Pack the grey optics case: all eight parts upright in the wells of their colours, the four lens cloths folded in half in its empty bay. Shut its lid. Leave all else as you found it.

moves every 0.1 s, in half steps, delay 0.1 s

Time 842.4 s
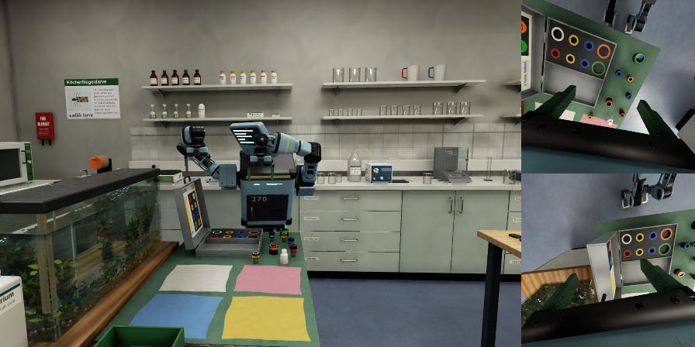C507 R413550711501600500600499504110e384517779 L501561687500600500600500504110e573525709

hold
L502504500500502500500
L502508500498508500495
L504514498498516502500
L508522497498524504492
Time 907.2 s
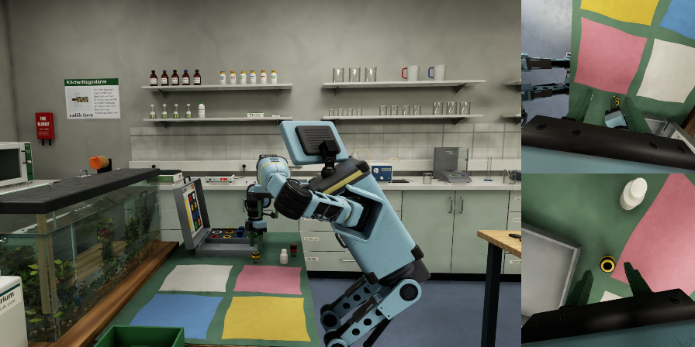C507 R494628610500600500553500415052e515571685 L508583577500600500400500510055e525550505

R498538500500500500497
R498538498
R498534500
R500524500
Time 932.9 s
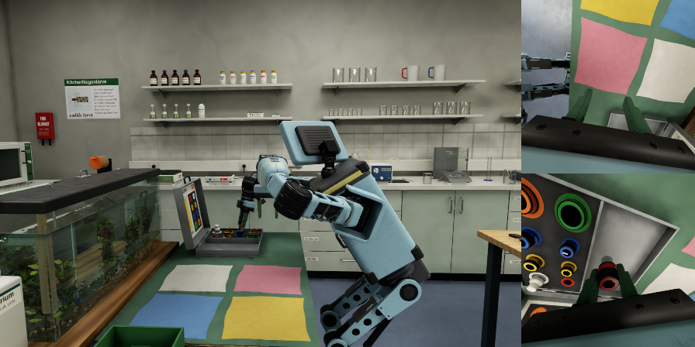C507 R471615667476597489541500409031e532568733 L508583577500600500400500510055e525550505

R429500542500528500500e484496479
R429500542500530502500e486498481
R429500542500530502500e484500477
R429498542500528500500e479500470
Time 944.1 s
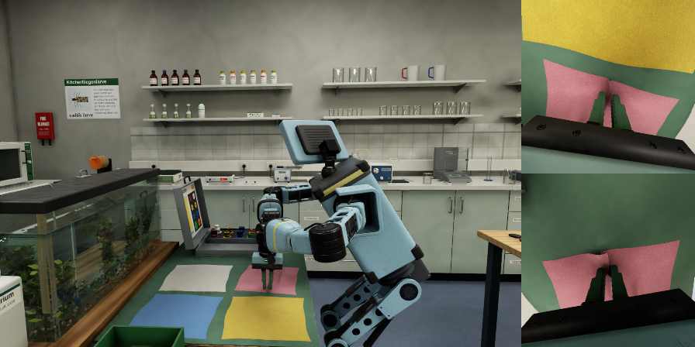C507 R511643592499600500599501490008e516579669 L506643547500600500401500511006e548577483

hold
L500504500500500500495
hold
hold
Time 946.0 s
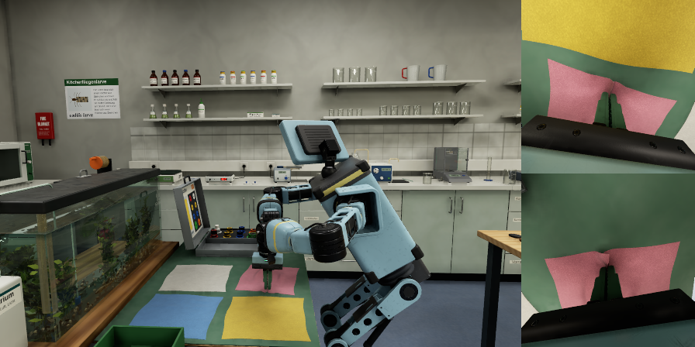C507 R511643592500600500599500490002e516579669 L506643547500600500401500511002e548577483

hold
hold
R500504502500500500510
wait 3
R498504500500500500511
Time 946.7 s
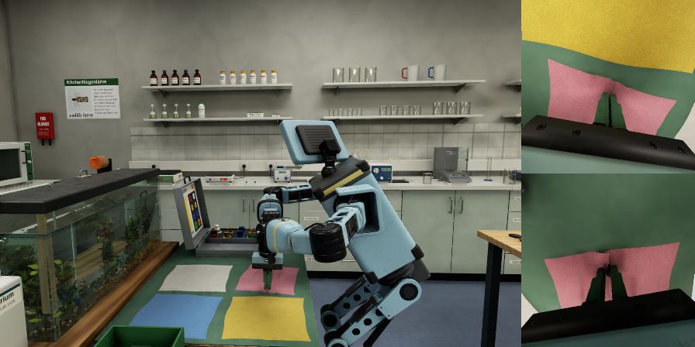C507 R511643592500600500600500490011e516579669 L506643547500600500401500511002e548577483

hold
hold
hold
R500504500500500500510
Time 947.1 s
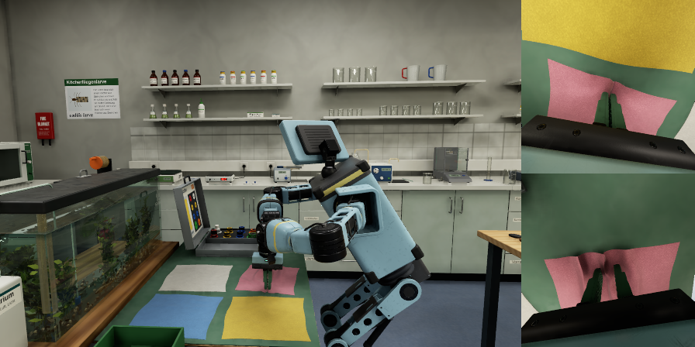C507 R511643592500600500600500490022e516579669 L506643547500600500401500511002e548577483

hold
hold
hold
R498504500500500500511
hold
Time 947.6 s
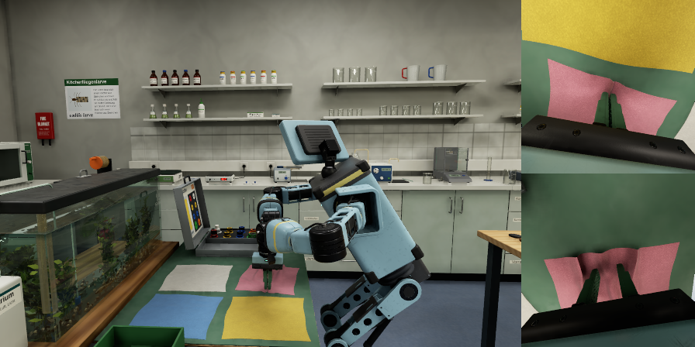C507 R511643592500600500599500490038e516579669 L506643547500600500401500511002e548577483

hold
hold
R498504500500500500506
hold
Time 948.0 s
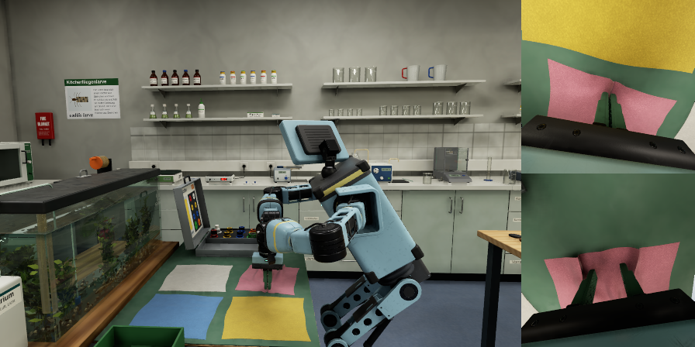C507 R511643592499600500600500490047e516579669 L506643547500600500401500511002e548577483

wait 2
R498500500
R498492500
R500482500500500500496
R500474500
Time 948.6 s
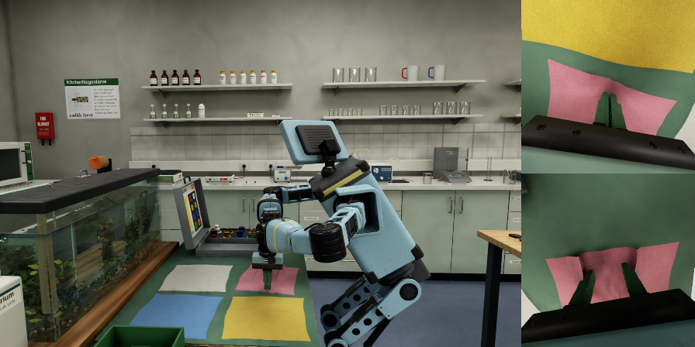C507 R511641592499600500600501490044e516578669 L506643547500600500401500511002e548577483

R500476500
R500488500
hold
hold
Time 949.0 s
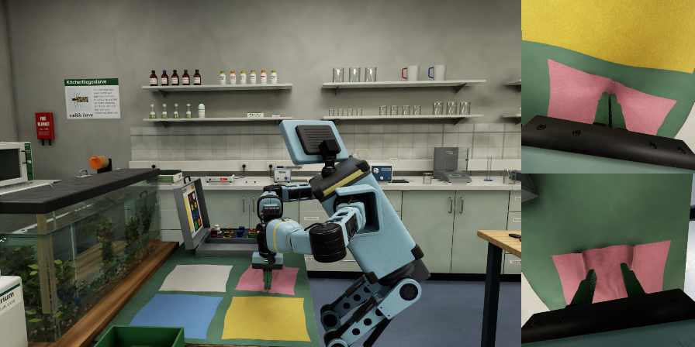C507 R511638592499600500599501490044e516576669 L506643547500600500401500511002e548577483

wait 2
R512510499500500500494
R522520498
R518522498
R506518499
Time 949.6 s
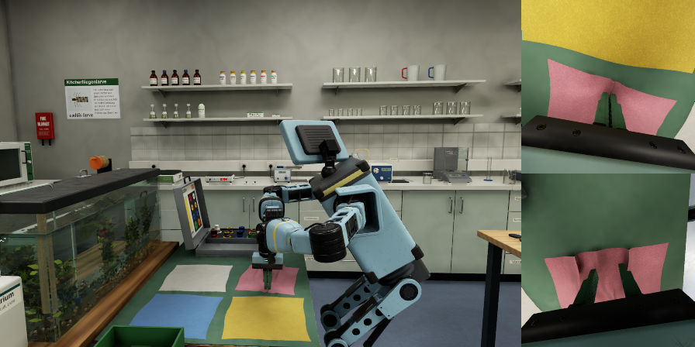C507 R514641591499600500599501490038e516578669 L506643547500600500401500511002e548577483

R500514500
R498512500
hold
R500504500500502500492
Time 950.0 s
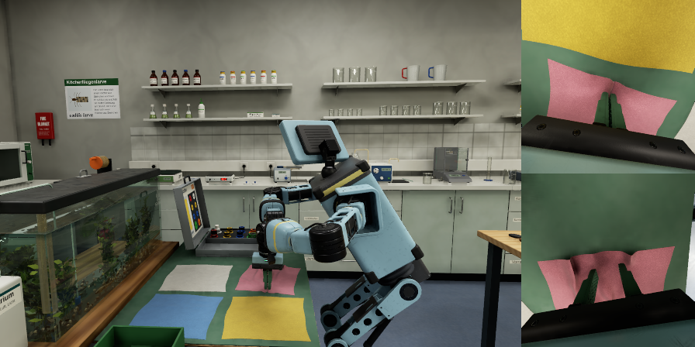C507 R514643591500600500600500490038e516579669 L506643547500600500401500511002e548577483

hold
hold
R498504500
R498504500500500500491
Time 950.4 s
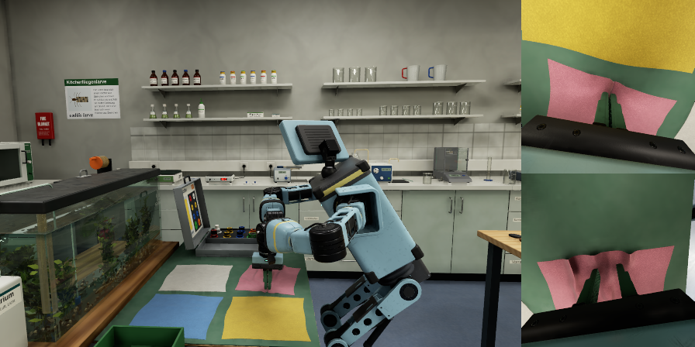C507 R515643591499600500599500489030e516579669 L506643547500600500401500511002e548577483

hold
hold
hold
R498504500500500500492
hold
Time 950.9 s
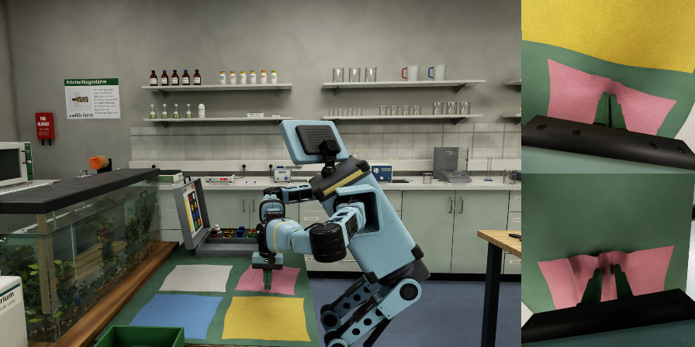C507 R515643591500600500599500489015e516579669 L506643547500600500401500511002e548577483

hold
hold
R500504500500500500494
hold
hold
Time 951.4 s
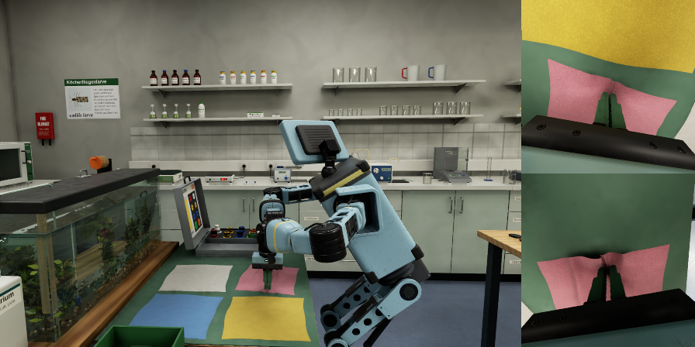C507 R515643591500600500599500489007e516579669 L506643547500600500401500511002e548577483

R498504500500500500495
hold
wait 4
R498500502 L498500500
R498492502e498488500 L500492500500502500500
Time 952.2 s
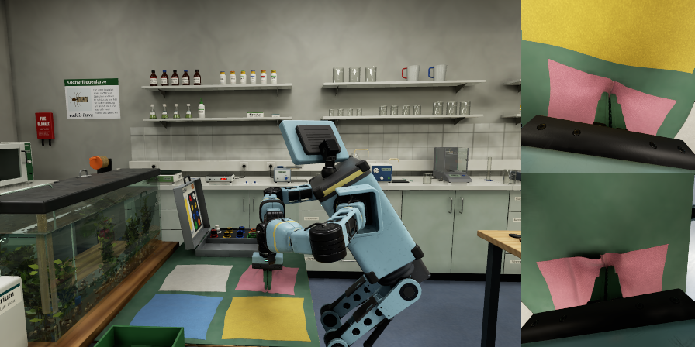C507 R515643591500600500599500489002e516579669 L506643547500600500401500511002e548577483

R498478500500502500500 L500478500500504500500
R500466500500504500500 L502466500500504500500
R500458502500504500500 L502458500500504500500
R498454502500504500500 L502454500500504500500
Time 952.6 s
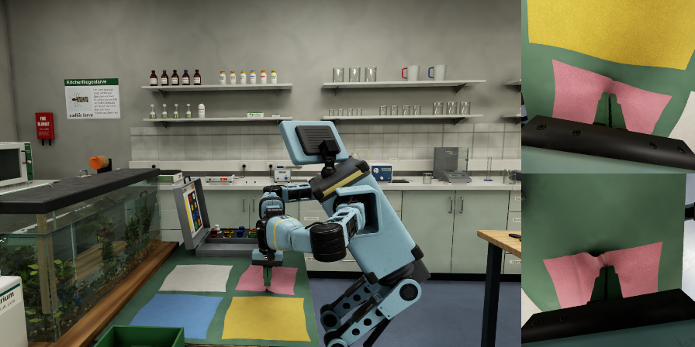C507 R514638592499600500599501487002e516575669 L506637547499600500401499513002e549575482

R496452502 L500452500e500480500
R494452502 L500452502
R492452505 L500452504
R493452507502496500500 L502452506500498498500
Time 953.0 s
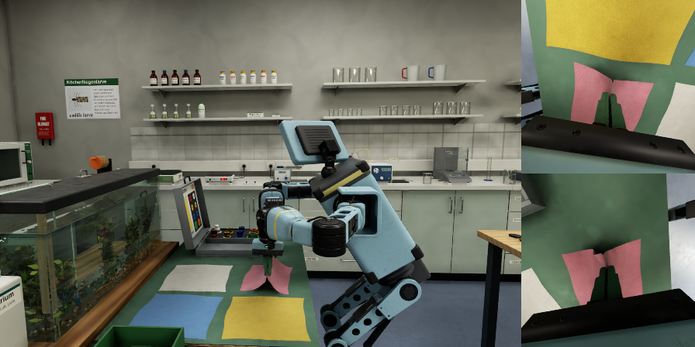C507 R513627592499600500599500486002e516570670 L506627547499600500401499514002e549571482

R493454507502494500500 L502454506500494498500
R493454507500494500500e501472506 L501454506500494500500
R493454507500494500500e501472510 L501454506500494500500
R493452507500494500500e502474506 L502454506500494500500e492480503
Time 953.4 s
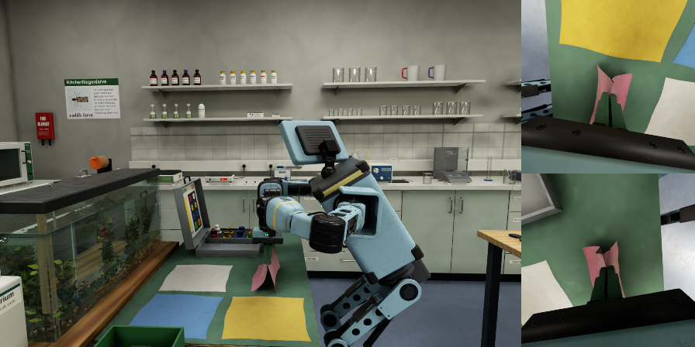C507 R512617594499600500599501490002e516564671 L507616549500600500401499511002e547569483

R493456507500496500500e502476504 L500456504500496500500
R492464505500496500500 L500464504500496500500
R496480504 L502478504500496498500
R498484502500498500500 L500484502
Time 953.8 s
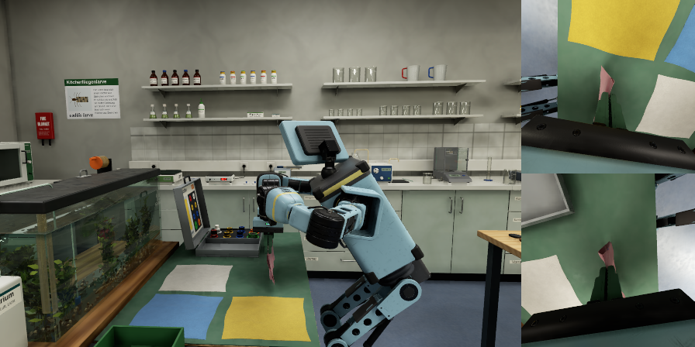C507 R510608595500600500600500493002e516560672 L507608550500600500400500507002e546566484

R498492500500498500500
R498498500
hold
hold
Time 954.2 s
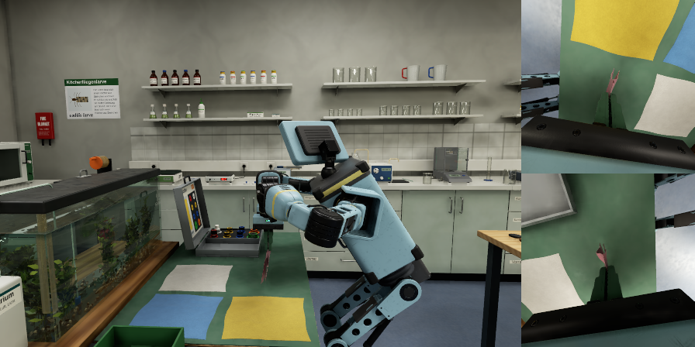C507 R510606595500600500600500494002e516560672 L507606550500600500400500507002e545566484

hold
hold
hold
hold
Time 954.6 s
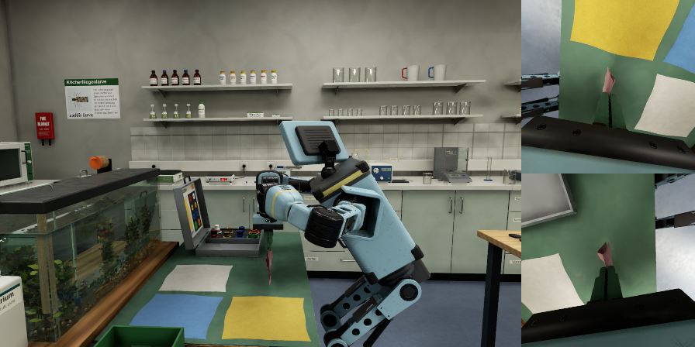C507 R510606595500600500600500494002e516560672 L507607550500600500400500507002e545566484

hold
hold
hold
hold
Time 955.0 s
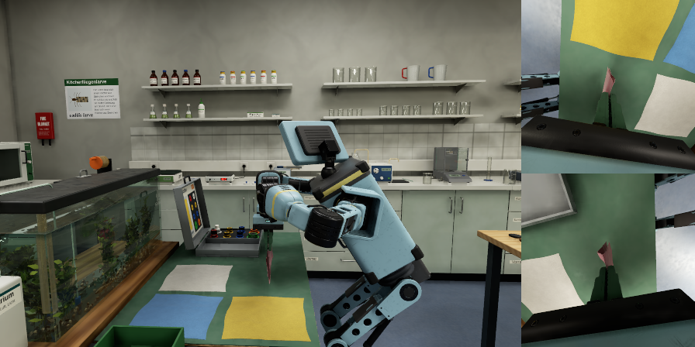C507 R510607595500600500600500494002e516560672 L507607550500600500400500507002e545566484

hold
hold
hold
hold
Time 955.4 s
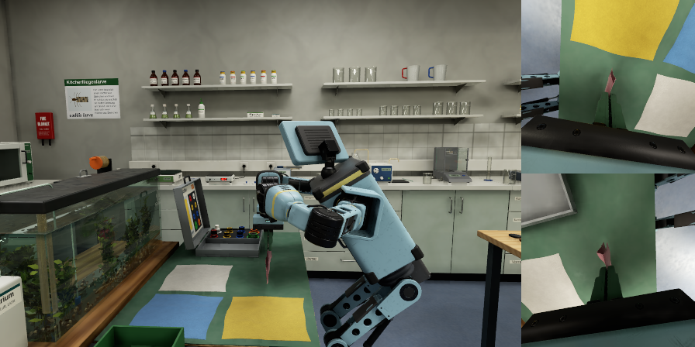C507 R510607595500600500600500494002e516560672 L507607550500600500400500507002e545566484

hold
hold
hold
hold
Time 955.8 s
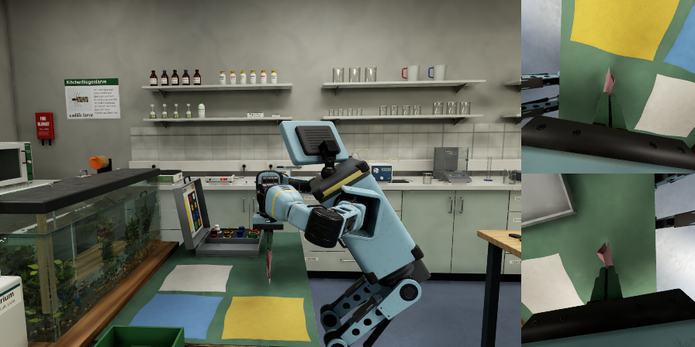C507 R510607595500600500600500494002e516560672 L507607550500600500400500507002e545566484

hold
hold
hold
hold
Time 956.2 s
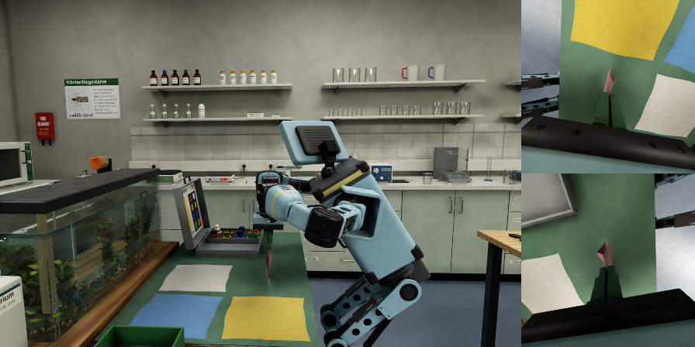C507 R510607595500600500600500494002e516560672 L507607550500600500400500507002e545566484

hold
hold
hold
hold
R494500504500496500500 L499498506502496500500
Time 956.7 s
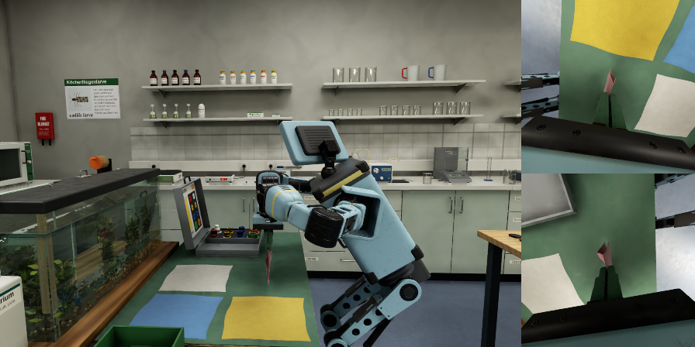C507 R510607595500600500600500494002e516560672 L507607550500600500400500507002e545566484

R487498509502492500500 L497496512502492500500
R471496516502484500500 L494496525502484502500
R460494523502478502500 L493496535504478502500
R451494532504472502500 L492494545504472502500
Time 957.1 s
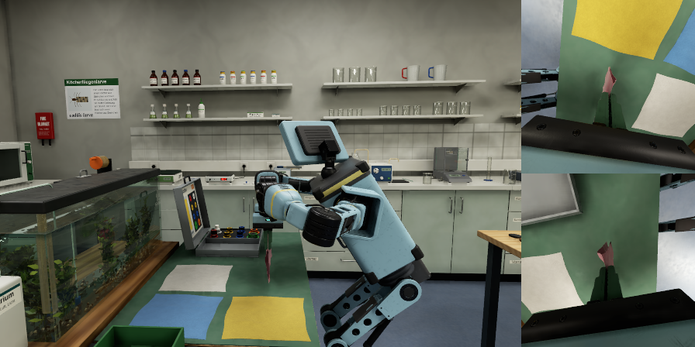C507 R505606598500600501600500503002e516560674 L506606554499600502400499497002e542565487

R443492537506468501500 L492492549506468499500
R441492537504468504500e501488514 L490492551506468501500e466482529
R441492535504468504500 L490492553506466501500
R441492535504466504500 L490490553506466501500
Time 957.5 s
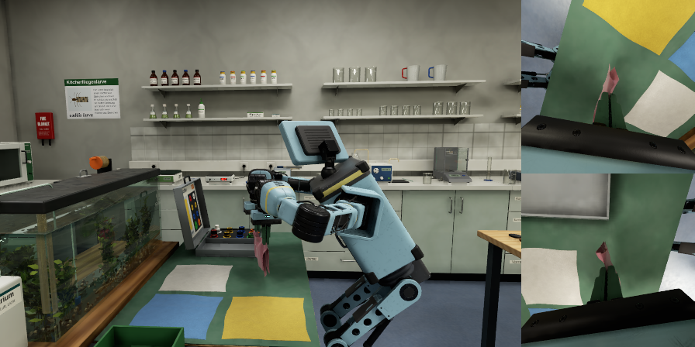C507 R493604605498600504597501526002e516558677 L504604564497600505403499474002e534562493

R441494535506466501500 L490492551506466501500
R441492535506466501500 L488492553506468501500
R443492535504466504500 L487492555506468501500
R443494535504466506500 L485494557504466502500
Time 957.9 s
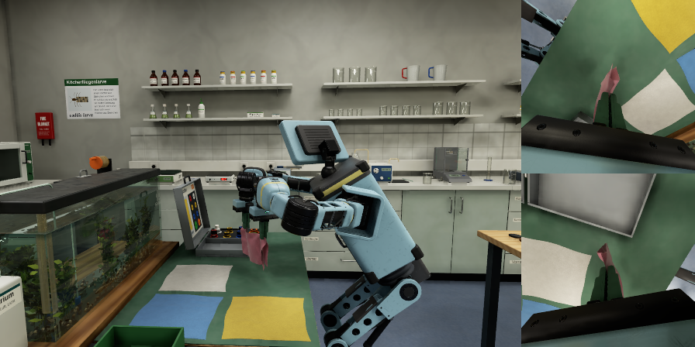C507 R480603613495600507587500550002e516558679 L502602576495600508413500451002e526560500

R445496533504466506500 L485496559504466504500
R446496531504466504500 L483496562504466504500e466482549
R448498530504468504500 L481496564504468504500
R450498528502468506500 L479498566504468506500
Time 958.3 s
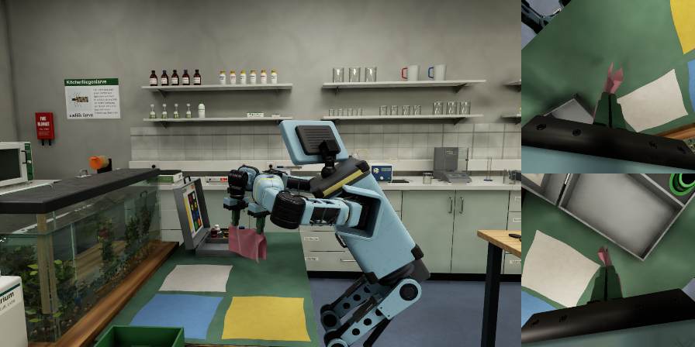C507 R468602620491599509571500570002e516558679 L498601589491599509429499430002e518557511

R450500526503466508500e501494506 L478500568504466506500
R452500526502466506500 L478498570504466506500
R452500526502468506500 L478498568504468506500
R452500526502468506500 L476500568504468506500
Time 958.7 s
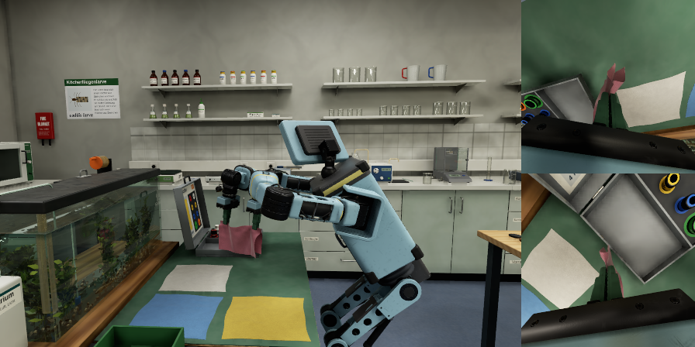C507 R457601626485599508551501586002e516558680 L493601604484598508449499414002e511554526

R452500526503466508500 L476500570504468504500e480484572
R452500524503466508500 L478500570502468504500
R452500526504468506500 L480500568502468506500
R454504524502470506500 L479504564504468506500
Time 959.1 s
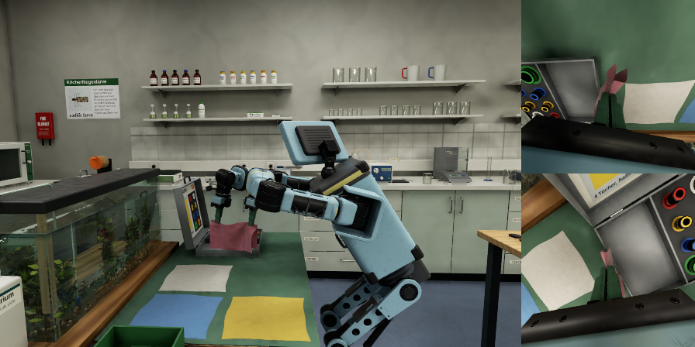C507 R446601632479598505528501596002e516559679 L488601620479598505472499404002e507551542

R460510521502472506500 L479508558504472504500
R471516516500480504500 L484516544502480502500
R483518509500488502500 L488520527500488502500
R490518505500492500500 L493518517500492502500
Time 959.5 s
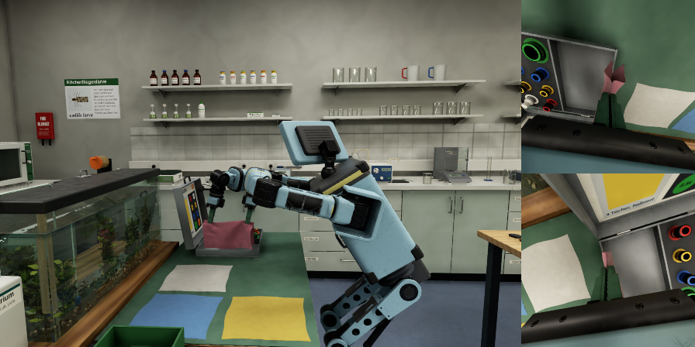C507 R439604636476597502510500599002e516561678 L484604631476597503490500401002e506553553

R494516502500494500500 L495514512
R496510502500496500500 L497510508500498500500
R496506502 L499506506500498500500
hold
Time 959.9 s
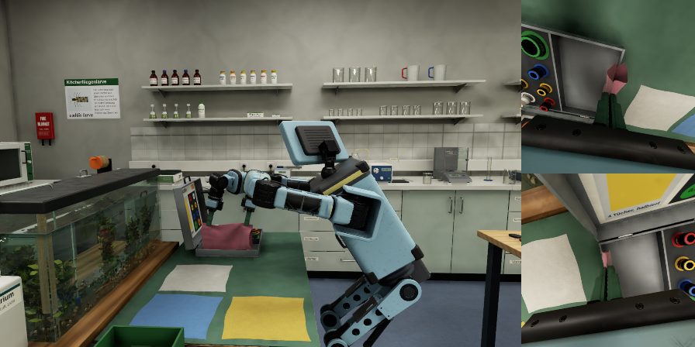C507 R438607637476597501506500600002e515563678 L482607633476597502493500400002e505554556

L500502500
hold
hold
hold
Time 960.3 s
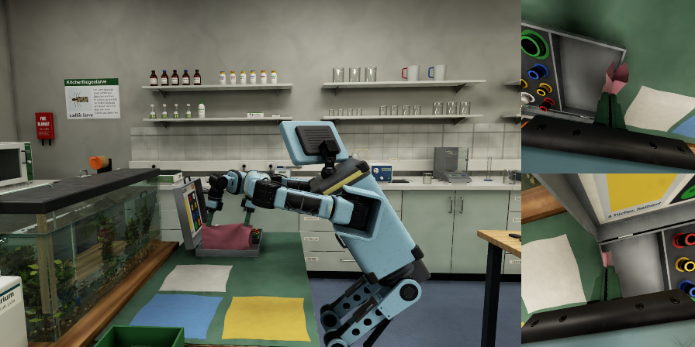C507 R438607637476597501506500600002e515563678 L482607633475597502493500400002e505554556

hold
hold
hold
hold
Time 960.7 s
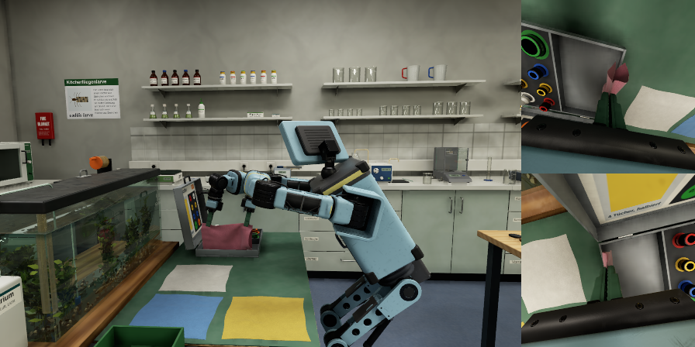C507 R438607637476597501506500600002e515563678 L482607633475597502493500400002e505554556

hold
hold
Le496518500
Le492536503
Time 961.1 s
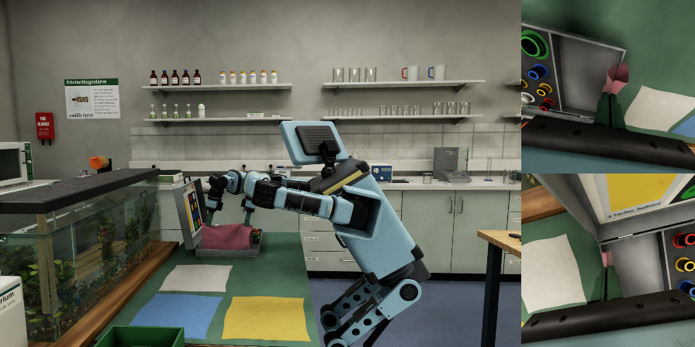C507 R438607637476597501506500600002e515563678 L482607633475597502493500400002e505556556

R500502502 L498502500500498498500
R501506506 L500506504500498496500e497516508
R503514512500500496500e501504510 L503512512499500494500
R504520518499500494500 L504522518499500492500
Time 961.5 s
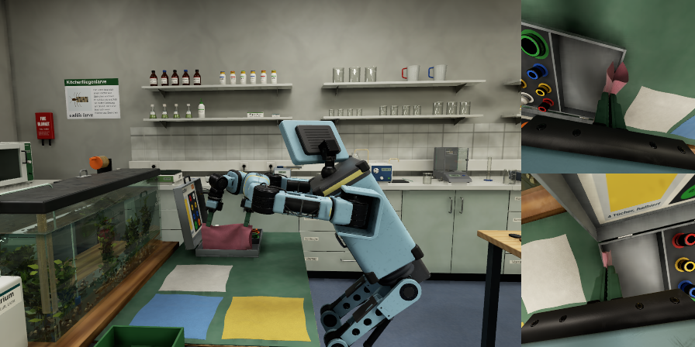C507 R438608638476597501506500600002e515563679 L483608634478597502494500400002e504560557

R504524522498500494500 L502526520499500490500
R504532524497498492500 L504532524499500488500
R502530526496498494500 L502530526499500490500
R502528526494500497500 L502530526497500492500
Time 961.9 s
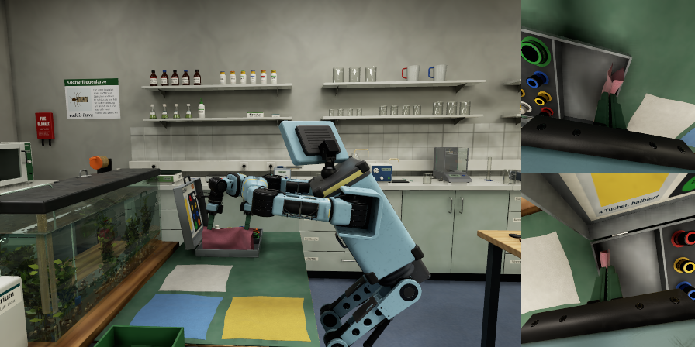C507 R438614642481598500506501600002e515566683 L483614639485599501494500400002e504564563

R502528526494500497500 L502528526498500494500
R502528526494500495500 L502528526498500494500
R502528524494500495500 L502528526498500494500
R502528524494500497500 L502528526498500494500
